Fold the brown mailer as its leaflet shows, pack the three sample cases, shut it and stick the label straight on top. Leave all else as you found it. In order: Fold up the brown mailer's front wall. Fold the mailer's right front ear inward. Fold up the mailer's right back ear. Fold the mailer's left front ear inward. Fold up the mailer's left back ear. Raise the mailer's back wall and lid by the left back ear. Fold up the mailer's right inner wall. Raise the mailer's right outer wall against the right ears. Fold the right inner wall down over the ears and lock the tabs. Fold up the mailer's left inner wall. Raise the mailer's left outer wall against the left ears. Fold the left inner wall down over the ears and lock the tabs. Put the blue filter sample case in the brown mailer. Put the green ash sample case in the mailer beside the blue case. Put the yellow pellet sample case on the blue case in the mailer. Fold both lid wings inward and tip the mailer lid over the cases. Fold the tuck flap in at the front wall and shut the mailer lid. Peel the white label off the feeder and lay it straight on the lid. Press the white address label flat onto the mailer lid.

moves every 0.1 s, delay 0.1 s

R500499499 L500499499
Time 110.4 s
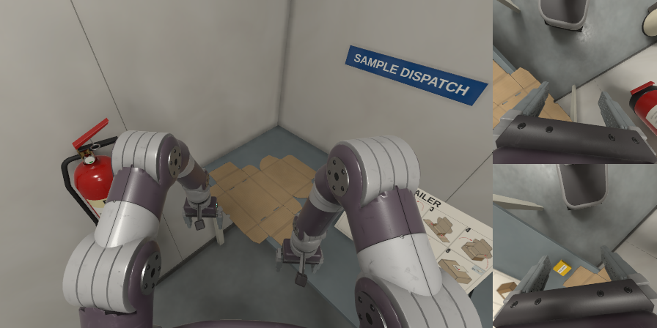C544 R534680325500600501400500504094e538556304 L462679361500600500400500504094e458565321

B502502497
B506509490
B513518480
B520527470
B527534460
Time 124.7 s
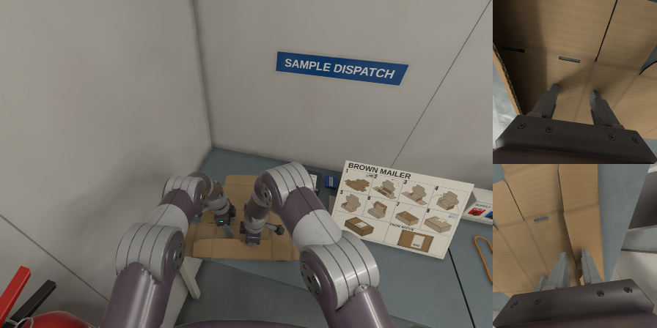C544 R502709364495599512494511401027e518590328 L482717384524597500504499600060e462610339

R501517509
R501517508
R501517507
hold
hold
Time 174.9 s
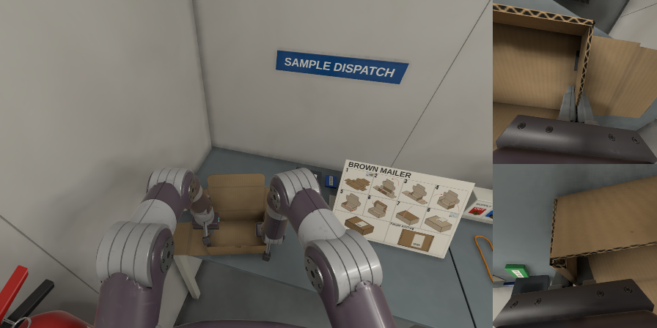C544 R517711379499581558400501497013e523597330 L460716377501599515400501501007e457599335

R499507500500501500506 L500508498499500499519
R499509500 L500506498
R499512500499501500506 L498493499
R500514500 L497478499
R500510500500501500500 L498465502
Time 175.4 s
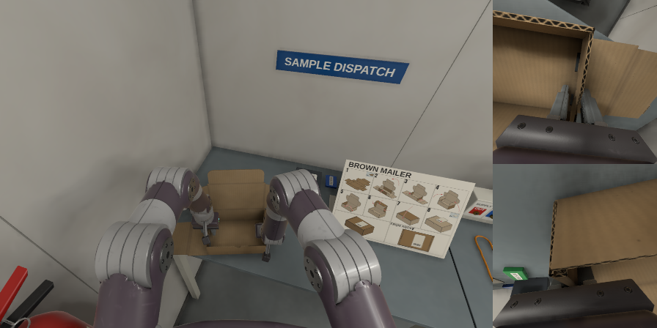C544 R517713379499582558400501497015e523598330 L461714376501599514400501501026e458598334

L500465501
L500478501
L500492501
hold
hold
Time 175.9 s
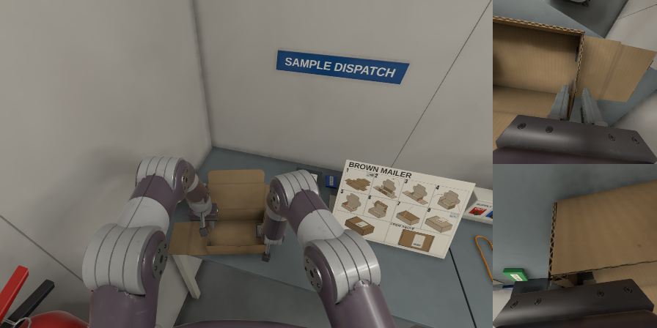C544 R517713379499582557400500497014e523598330 L460702377502599514400501501026e457588331

hold
hold
L501499499
hold
L500499499
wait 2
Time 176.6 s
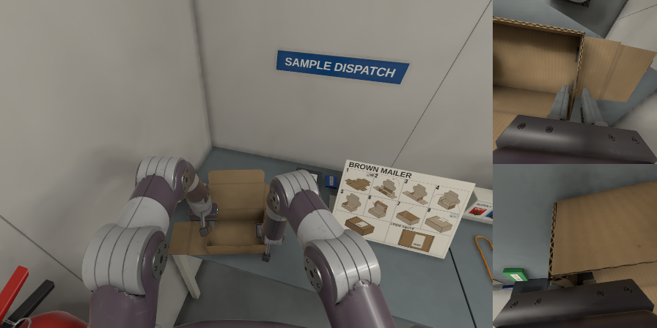C544 R517713379499582557400500497014e523598330 L460702376502599514400501501026e457587331

hold
R501509499501500498490 L500484501
R502511499501500495500 L500472501
R502511499501501493500 L500478500
R503512499501501492510
R503513499501501493506 L500500501
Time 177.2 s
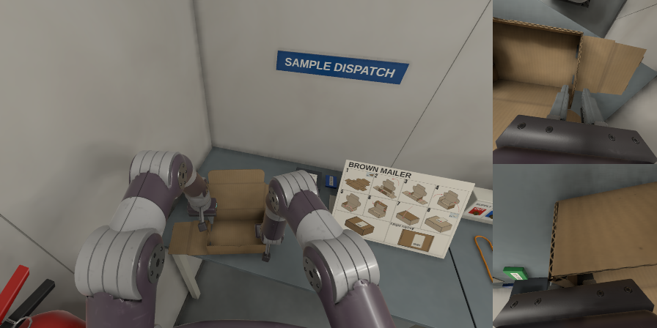C544 R517713380500582557400503497014e522599331 L460694377502599515400501501026e457581329

R502513500
R501514500
R500515501
hold
R500514501503501499492
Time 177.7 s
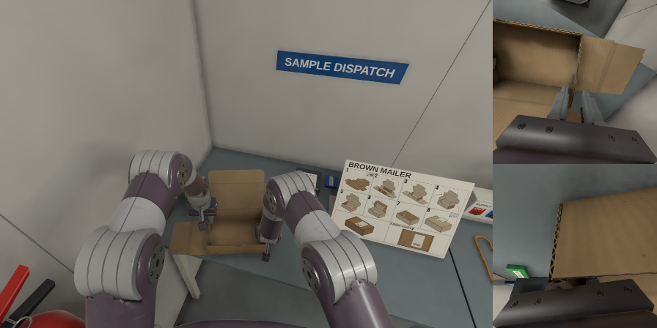C544 R518714379505583556400508496020e521599331 L460694377502599514400501501026e457581329

R498513501504501503500
R497512501504501507500
R498512500504501505500
R500512500504500502496
R500512500
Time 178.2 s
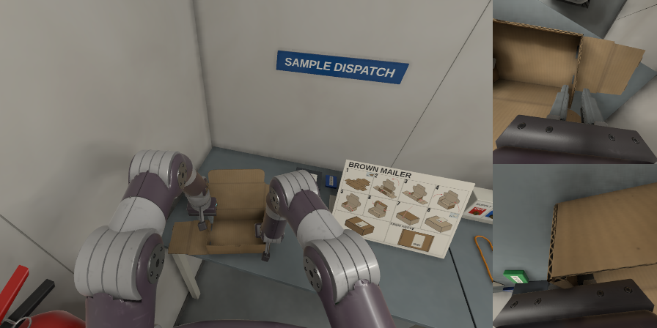C544 R517714379499583555400501498014e523599331 L460694377502599514400501501026e457581329

hold
R500511500504499500492
R500505501
R501500501
R504499501504500500504
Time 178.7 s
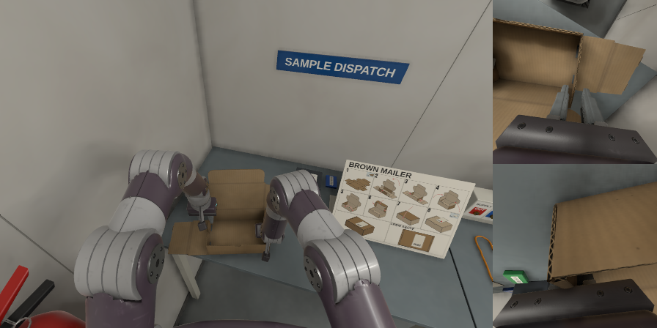C544 R517714379499583555400500498013e523598330 L460694377502599514400501501026e457581328

R508499501
R511500500
R511502499
R507505500
R503509500
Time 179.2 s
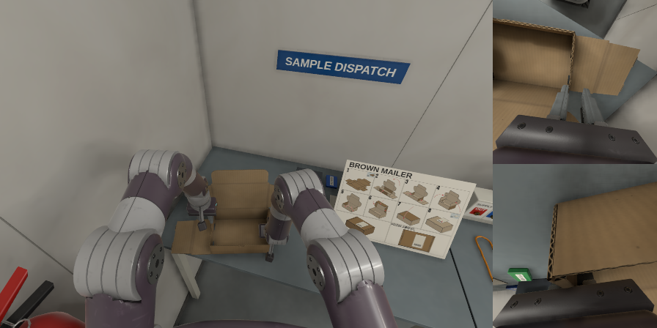C544 R521713378499582557400500498014e526598330 L460694376502599514400501501026e457581328

hold
hold
hold
R502509499 L480499495497499500540
L460499490494499499540
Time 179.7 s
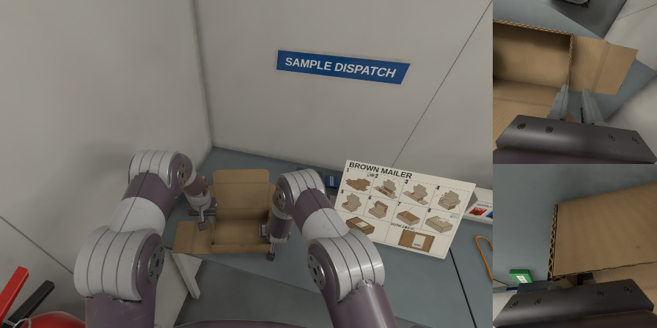C544 R521714379499584555400500498014e527598331 L460694376502599514400502501026e457581328

R501510499 L457509490493498498540
L466520491494498498527
L473526493494499498500
R502510499 L477525494495499498500
L485517496497499499500
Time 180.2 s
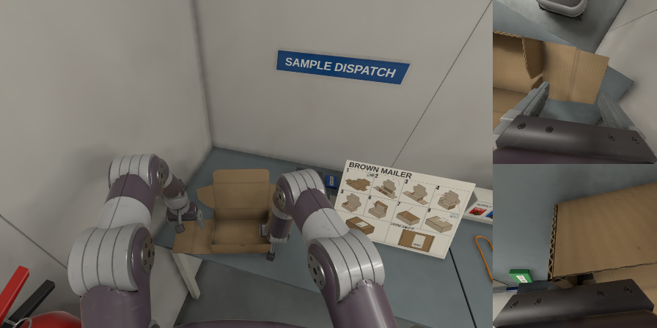C544 R522714379499583555400500498014e527598331 L442701372505600503400505498093e444587331

L494507498
L499501499
hold
L501500500
L501500500
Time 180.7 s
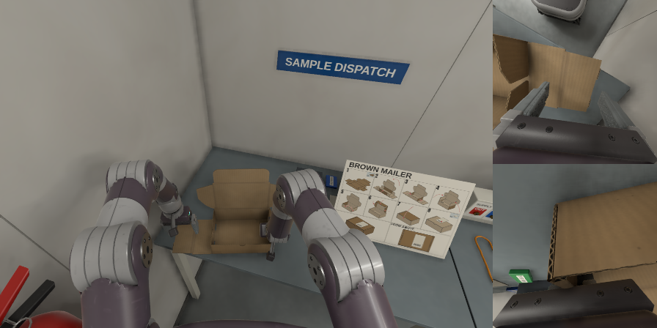C544 R522714379499583555400500498014e527598331 L437706371506600500400506497093e441592332

hold
hold
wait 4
L501515502
L501529503
L502527502500501500500
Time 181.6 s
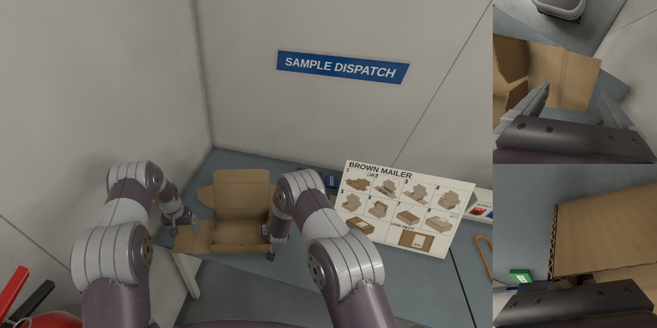C544 R522714379499583555400500498014e527598331 L437708372506600500400506497093e441594333

L503515501
L506506500
L508501500
L510500500
L511500500500500499500
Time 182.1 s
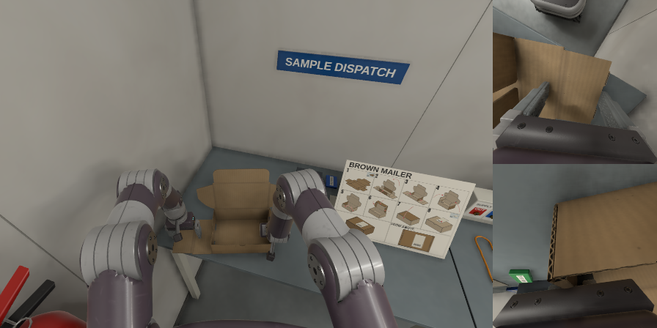C544 R522714379499583555400500498014e527598331 L438716372506600500400506498093e442601335

L510497499500500497500
L509494499500500496500
L507492499498500494500
L507491499496500491500
L508488499493501490500
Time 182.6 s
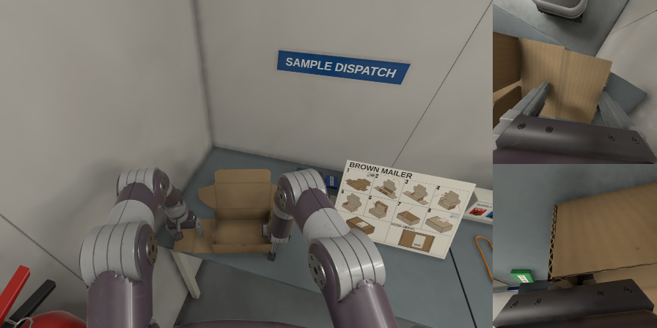C544 R523714379500583555400500499014e528598332 L440714373508600500400508498094e442600335

L509484499491501491500
L509481499490502491500
L509480498491502492500
L511481499494502494500
L513482499498501495500
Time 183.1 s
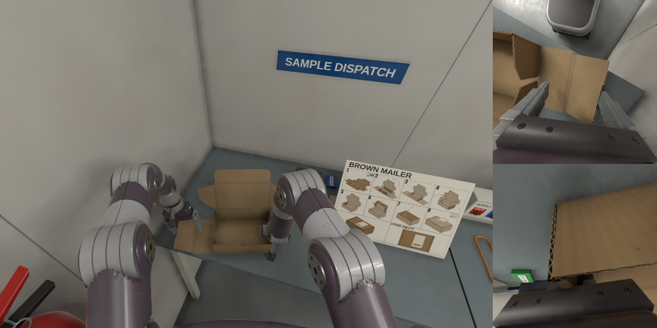C544 R522714379500583555400500499014e527598331 L441705372520597486402520498094e439599336

L515484500503499496500
L516487500507498497500
L519491500509498498500
L523494500509498500500
L527499499507499501500
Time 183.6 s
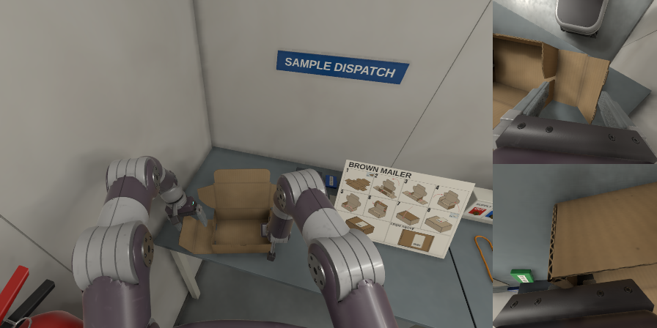C544 R522714379499583555400500499014e527599332 L448698373524597493403524498094e441590333

L529504499504499501500
L531509500501500502500
L531514500500500502500
L529520499500500502500
L526525499500500503500
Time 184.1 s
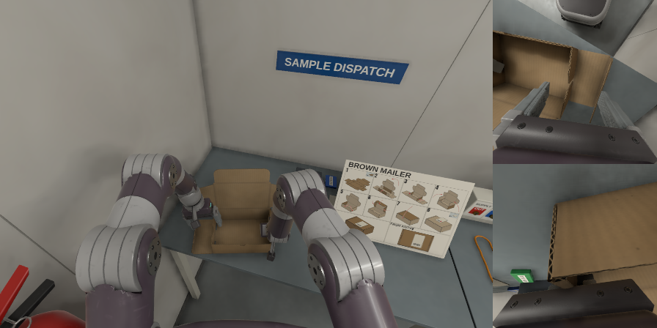C544 R522714380500583555400500499014e526599332 L462698373518598501402518498092e452586332

L520528499499500503500
L513521501500500503500
L499508500501500503500
L483497499500501503500
L470494496500500503500
